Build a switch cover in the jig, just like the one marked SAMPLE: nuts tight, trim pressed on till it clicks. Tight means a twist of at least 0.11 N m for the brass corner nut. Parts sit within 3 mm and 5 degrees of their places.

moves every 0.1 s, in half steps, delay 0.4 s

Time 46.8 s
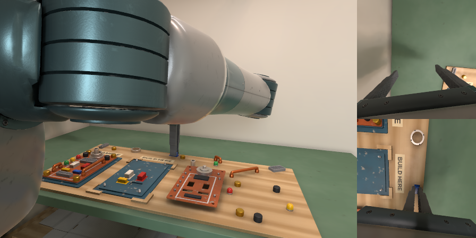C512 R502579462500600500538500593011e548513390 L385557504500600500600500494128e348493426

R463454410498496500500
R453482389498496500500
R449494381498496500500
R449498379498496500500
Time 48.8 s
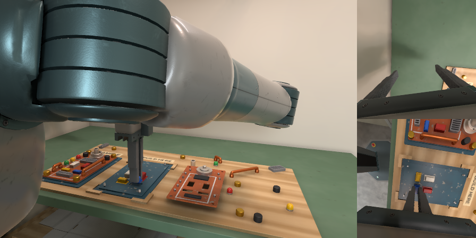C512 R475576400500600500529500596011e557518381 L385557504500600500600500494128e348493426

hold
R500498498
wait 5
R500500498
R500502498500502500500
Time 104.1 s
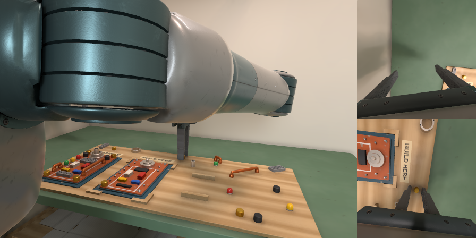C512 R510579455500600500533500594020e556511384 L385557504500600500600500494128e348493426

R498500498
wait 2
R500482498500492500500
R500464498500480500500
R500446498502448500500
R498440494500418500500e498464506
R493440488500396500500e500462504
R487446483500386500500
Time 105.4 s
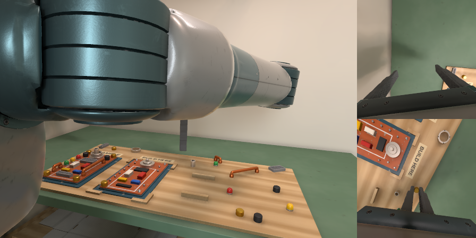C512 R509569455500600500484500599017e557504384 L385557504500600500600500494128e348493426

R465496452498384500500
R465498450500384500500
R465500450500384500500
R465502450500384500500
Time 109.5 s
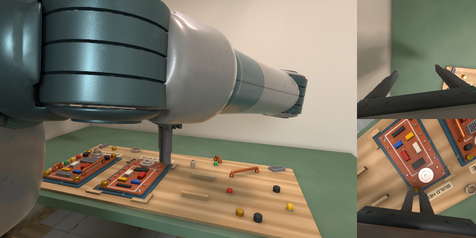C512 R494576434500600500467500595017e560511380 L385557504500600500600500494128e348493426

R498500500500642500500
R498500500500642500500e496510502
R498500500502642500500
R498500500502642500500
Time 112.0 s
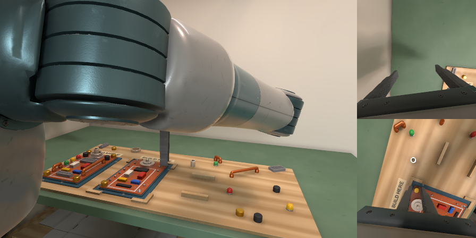C512 R494576434500600500494500400023e558521380 L385557504500600500600500494128e348493426

R500498498502364500500
R500498498502364500500
R500498498500364500500
R498498498500366500500
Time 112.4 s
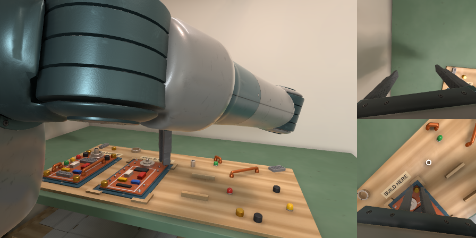C512 R494576434500600500557500418023e559519380 L385557504500600500600500494128e348493426

R498498498500366500500e500482504
R500498498500366500500
R500496498500364500500
R500498498500364500500
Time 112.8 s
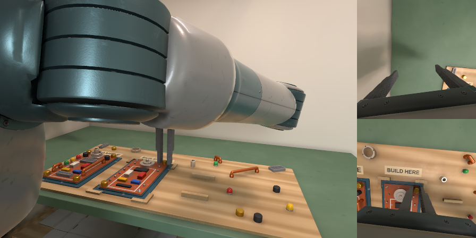C512 R494576434500600500599500484023e559517380 L385557504500600500600500494128e348493426

R500498498500364500500
R500498498500364500500
R498498498500366500500
R498498498500366500500
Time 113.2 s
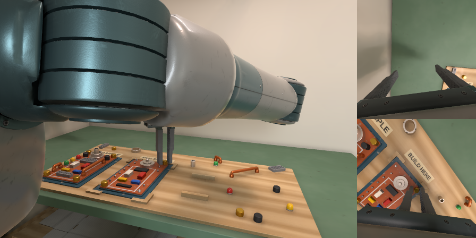C512 R494576434500600500581500559023e560514380 L385557504500600500600500494128e348493426

R498498498500366500500
R500498498500364500500
R500498498500364500500
R500498498500364500500e498486504
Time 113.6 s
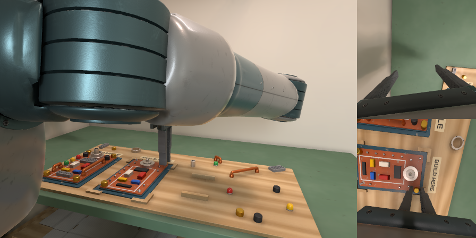C512 R494576434500600500524500597023e560513380 L385557504500600500600500494128e348493426

R500498498500366500500
R500498498500366500500
R500498498500364500500
R500498498500364500500
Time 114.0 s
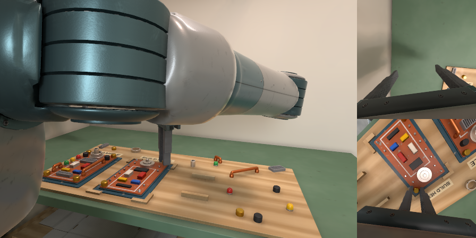C512 R494576434500600500439500579023e560511380 L385557504500600500600500494128e348493426

R500498498500372498500
R500498498500410498500
R498498498500452500500
hold
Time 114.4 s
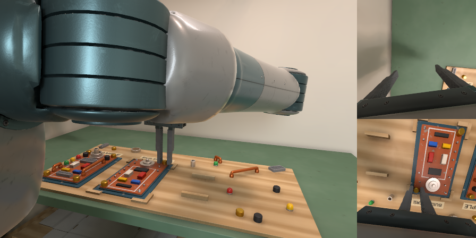C512 R494576434500600500402500522023e560509380 L385557504500600500600500494128e348493426

R500498498500496500477
hold
hold
hold
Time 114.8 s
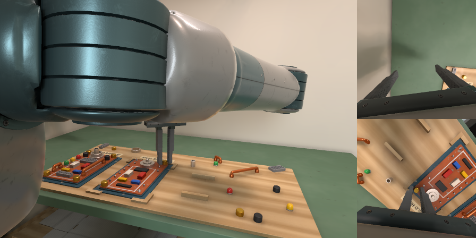C512 R494576434500600500407500463023e560508381 L385557504500600500600500494128e348493426

R498498498500508500500
R498498498502546500500
R498498498502592500500
R498498498500624500500e494504504
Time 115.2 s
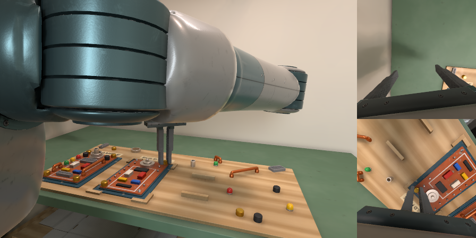C512 R494576434500600500407500462017e560508381 L385557504500600500600500494128e348493426

R498498498500636500500
R498498498500640500500
R498498498500642500500
R498496498500642500500
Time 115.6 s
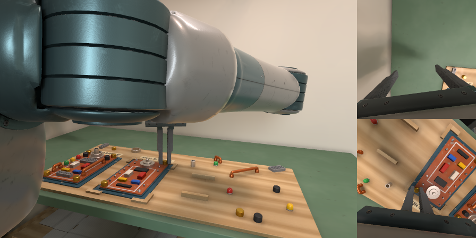C512 R494576434500600500400500503017e560509380 L385557504500600500600500494128e348493426

R498496498500642500500
R498496498500642500500
R498498498500642500500
R498498498500642500500
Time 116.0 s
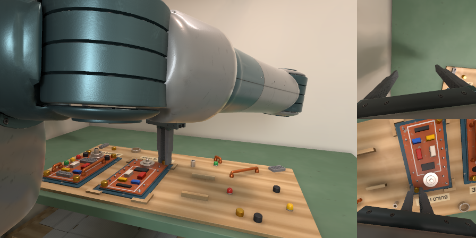C512 R494576434500600500435500576017e560511380 L385557504500600500600500494128e348493426

R498498498502642500500e496508502
R498496498502642500500
R498496498500642500500
R498496500500642500500
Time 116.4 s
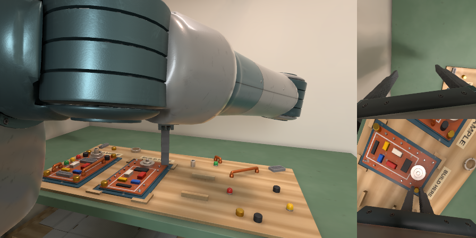C512 R494576434500600500513500599017e560513380 L385557504500600500600500494128e348493426

R498496500502642500500
R498496500502642500500
R498498500502642500500
R498498500502642500500e498510500
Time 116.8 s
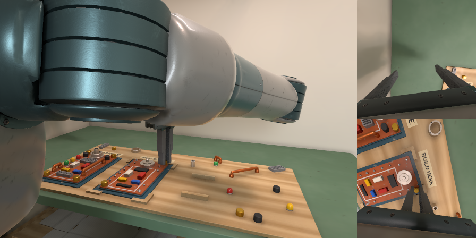C512 R494576434500600500582500557017e559514380 L385557504500600500600500494128e348493426

R498496500502642500500
R498496500502642500500
R500496500500642500500
R500496500502642500500
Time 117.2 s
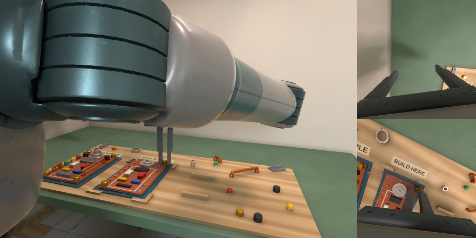C512 R494576434500600500597500477017e559517380 L385557504500600500600500494128e348493426

R500496500502642500500
R500496498500642500500
R500496498500634500500
R500496498500596500500
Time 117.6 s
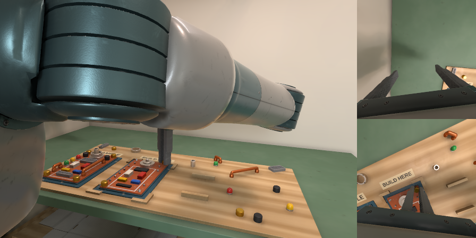C512 R494576434500600500548500412017e559519380 L385557504500600500600500494128e348493426

R500496498500552500500
hold
hold
hold
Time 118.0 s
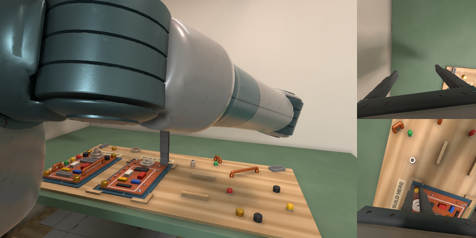C512 R494576434500600500474500403017e558522380 L385557504500600500600500494128e348493426

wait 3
R498496498
hold
hold
R498496498500500500514
R498496498500500500507
hold
R500498498
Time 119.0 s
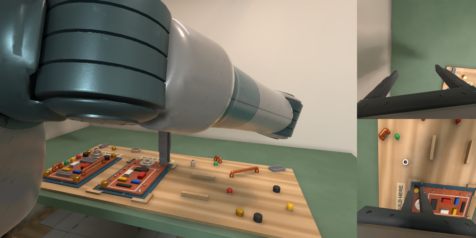C512 R494576434500600500466500406017e558522380 L385557504500600500600500494128e348493426

R500498498500474500500
R500498498500430500500
R500498498500390500500
R500498498500368500500e504480502
